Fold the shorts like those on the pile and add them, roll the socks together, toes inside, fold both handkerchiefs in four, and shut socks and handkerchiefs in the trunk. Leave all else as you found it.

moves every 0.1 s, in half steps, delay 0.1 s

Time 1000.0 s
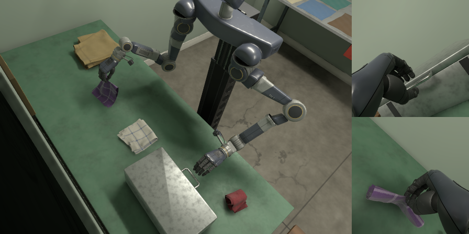C553 R422770513485599496424486436000t514547622i522557626m504556624r487552622l473554610e510765553 L549770377439564454551576539021t515472624i521435625m504435625r487434622l473432609e651708425

R486478491
R488478493500500497500
R494486495501500498500
R498494499
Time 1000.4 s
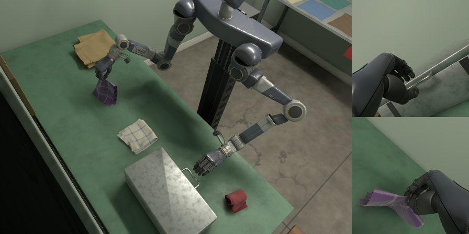C553 R419766511488599496424489436000t514547622i522557626m504556624r487552622l473554610e503763553 L549770377439564454551576539021t515472624i521435625m504435625r487434622l473432609e651708425

hold
hold
hold
hold
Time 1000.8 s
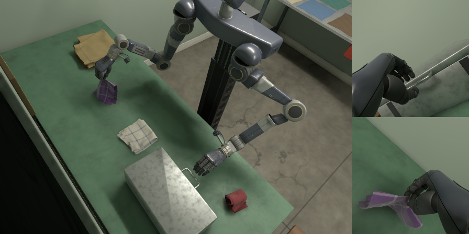C553 R419766510488599497424489436000t514547622i522557626m504556624r487552622l473554610e502762553 L549770377439564454551576539021t515472624i521435625m504435625r487434622l473432609e651708425

hold
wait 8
R500488500501500498500
R498476496503502497500
R497472495e468488504
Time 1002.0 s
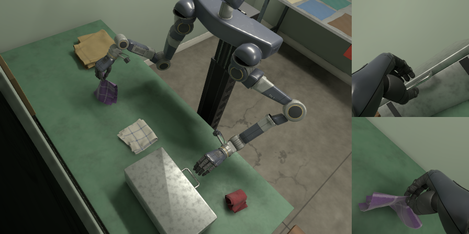C553 R419765510488599497424489436000t514547622i522557626m504556624r487552622l473554610e501762553 L549770377439564454551576539021t515472624i521435625m504435625r487434622l473432609e651708425

R497472495503500497500
R498472496501500496500
R498472493501500496500
R498472493503500497500
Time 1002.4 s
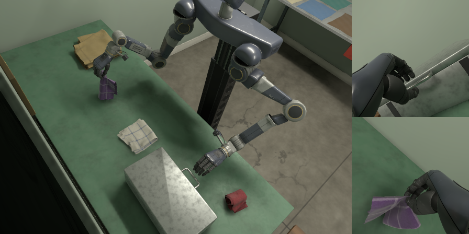C553 R418759509491600499423492436000t514547622i522557626m504556624r487552622l473554610e494759553 L549770377439564454551576539021t515472624i521435625m504435625r487434622l473432609e651708425

R497472495503500497500
R497474495
R498474496503500497500
hold
